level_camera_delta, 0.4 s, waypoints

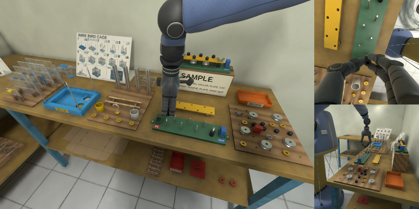R 48 429 447, 0 100 -1, -10 -1 -100, 7, tips 0 -16 176, 15 12 178, -15 14 178. Camera 544, 0 67 74, 100 0 0

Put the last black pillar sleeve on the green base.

R497518501501500500493t500504499i500496499m500494498
